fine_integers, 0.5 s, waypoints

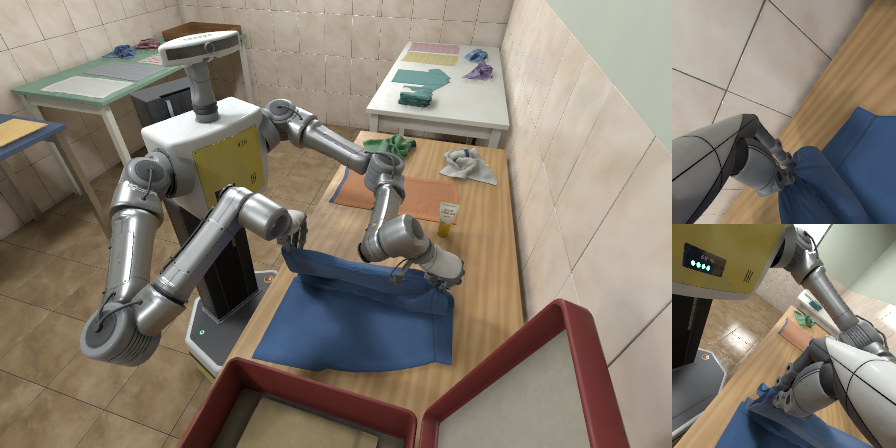R 405 -55 184, -3 8 -100, -37 93 9, 0, tips 17 41 135, 26 53 136, 8 54 136, -11 51 131. L 759 117 132, -15 37 -92, -93 -37 0, 0, tips 17 -40 135, 26 -54 136, 3 -52 134, -11 -49 131. Base. Camera 935 -513 834, -49 59 -64, 77 63 0
40529,-5538,18352,5852,-30731,-1385,0,1693,4115,13478,2579,5349,13554,843,5359,13610,-1105,5121,13111,75944,11663,13222,-23788,16133,4919,0,1678,-4016,13475,2552,-5421,13577,256,-5186,13416,-1118,-4903,13061,0,0,0

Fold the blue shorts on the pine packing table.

42143,-10676,15352,5836,-30712,-1278,0,2287,8560,10956,1898,3006,12299,470,3885,12794,-1104,5228,13174,77383,8319,11222,-23532,15963,5281,0,2314,-8422,11050,1888,-2918,12336,567,-4128,12806,-1101,-5141,13156,22,39,-2
